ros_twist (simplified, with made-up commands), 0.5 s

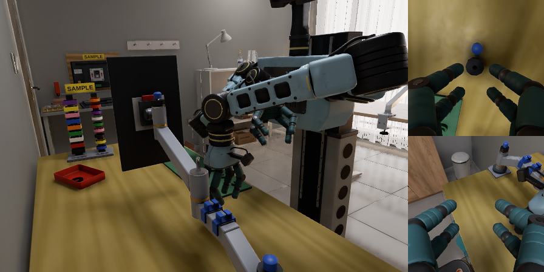R 310 174 986, 37 75 -56, 90 -44 0, 48, tips 19 -32 131, 19 32 131, -19 32 131, -19 -32 131. L 463 151 854, 0 1 -100, 98 20 0, 31, tips 19 24 131, 19 -23 131, -19 -23 131, -19 23 131. Base. Camera 794 665 1180, -47 -84 -27, -87 49 -4

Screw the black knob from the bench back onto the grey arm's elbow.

right_twist: {linear: {x: 0.000, y: 0.000, z: 0.000}, angular: {x: 0.00, y: 0.00, z: 0.00}}
right_gripper: {position: 0.049}
right_thumb: {thumb_x: 0.000, thumb_y: 0.000, thumb_z: 0.000}
right_index: {index_x: 0.000, index_y: 0.000, index_z: 0.000}
right_middle: {middle_x: 0.000, middle_y: 0.000, middle_z: 0.000}
right_ring: {ring_x: 0.000, ring_y: 0.000, ring_z: 0.000}
left_twist: {linear: {x: -0.002, y: -0.005, z: -0.025}, angular: {x: 0.00, y: 0.00, z: -0.02}}
left_gripper: {position: 0.032}
left_thumb: {thumb_x: 0.000, thumb_y: 0.000, thumb_z: 0.000}
left_index: {index_x: 0.000, index_y: 0.000, index_z: 0.000}
left_middle: {middle_x: 0.000, middle_y: 0.000, middle_z: 0.000}
left_ring: {ring_x: 0.000, ring_y: 0.000, ring_z: 0.000}
cmd_vel: {linear: {x: 0.000, y: 0.000}, angular: {z: 0.000}}
